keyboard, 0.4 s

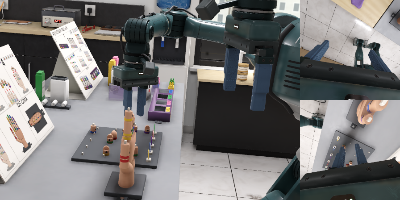R -19 352 1156, 0 100 -1, -82 0 -58, 28. L 164 180 739, 0 100 0, -19 0 98, 110. Base. Camera 512, 2 27 96, 100 -7 0

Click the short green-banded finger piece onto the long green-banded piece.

R> d4 f66 w56 q29
